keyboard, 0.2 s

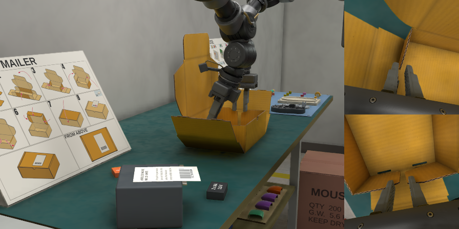R 236 292 1511, 0 100 0, -90 0 43, 28. L 117 279 1284, -36 91 19, 43 -1 90, 14. Base. Camera 379, 0 20 98, 100 1 0

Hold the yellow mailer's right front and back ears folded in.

R> z2 L> a12 r33 s25 i3 e2 l5
